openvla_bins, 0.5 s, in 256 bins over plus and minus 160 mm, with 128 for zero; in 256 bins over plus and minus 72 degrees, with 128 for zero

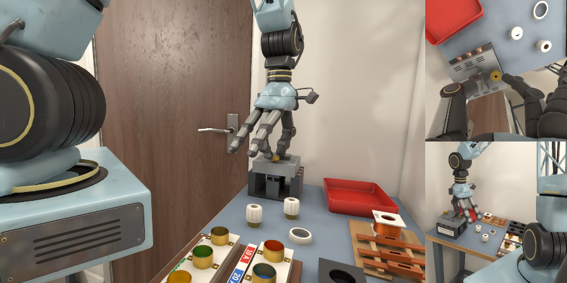R 167 23 627, -2 99 15, -78 8 -62, 26, tips 0 -27 176, 30 124 157, 0 23 178, -30 125 157. Camera 264, 0 -99 -17

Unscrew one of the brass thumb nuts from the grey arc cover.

127 125 128 128 199 140 40 128 128 128 128 128 128 128 128 128 128 128 128
